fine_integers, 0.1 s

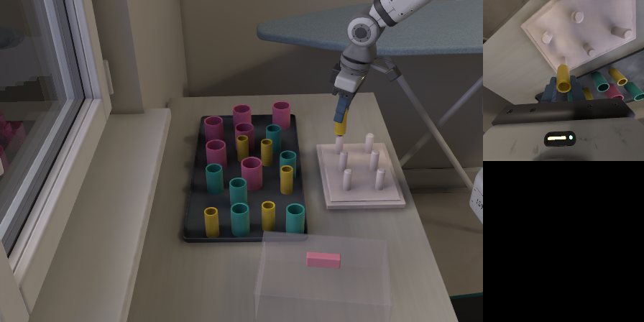R 441 -248 132, 15 -10 -98, 54 84 0, 26. Camera 796 889 821, -8 -82 -57, -99 13 -4
44071,-24761,13150,8400,28490,-808,2642

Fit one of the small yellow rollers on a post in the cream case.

44099,-24666,11598,8389,28492,-806,2161
